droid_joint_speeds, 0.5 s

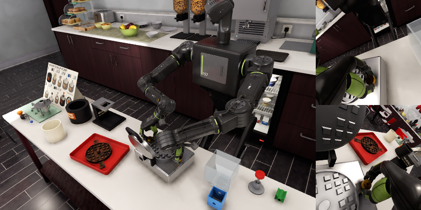R joints 62 20 -77 97 30 -113 113, 499 -102 885, 0 1 -100, 66 -75 -1, 20, tips 15 28 124, 24 63 125, 6 63 125, -10 43 56, -22 42 51. L joints 80 15 -94 48 119 -97 -118, 499 104 890, -1 2 -100, 87 49 0, 20, tips 14 -29 124, 24 -63 125, 6 -65 125, -10 -43 56, -22 -42 51. Torso joints 442. Base. Camera 991 568 1626, -54 -64 -54, -72 69 -8

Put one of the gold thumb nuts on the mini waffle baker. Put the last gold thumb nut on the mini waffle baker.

[0.15, 0.58, -0.20, 0.46, 0.13, 1.16, -1.26, 0.69, -0.004, -0.031, 0.005, 0.003, 0.022, 0.003, -0.001, 0.019, 0.003, 0.000, 0.000, 0.000, 0.000, 0.000, 0.000, 0.02, 0.65, -0.04, 0.96, 0.00, 1.17, 1.63, 0.69, -0.001, 0.032, 0.006, 0.003, -0.028, 0.005, 0.000, -0.019, 0.004, 0.000, 0.000, 0.000, 0.000, 0.000, 0.000, -0.002, 0.000, 0.000, 0.000]
